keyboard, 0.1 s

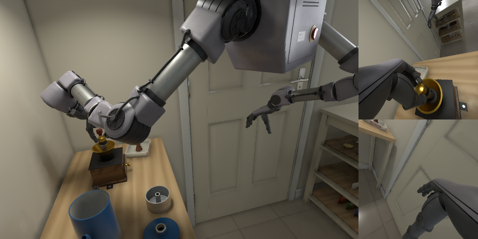R 377 509 969, 0 100 0, -69 0 72, 96, tips 15 -12 123, 26 105 124, 5 106 125, -16 106 122, -40 102 103. L -334 373 719, 0 100 -1, -64 0 -77, 29, tips 15 -25 124, 23 -70 125, 5 -67 125, -12 -42 57, -27 -39 53. Base. Camera 1360, -3 41 91, 100 7 0

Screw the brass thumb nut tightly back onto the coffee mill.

L> z7 little 0 0 1
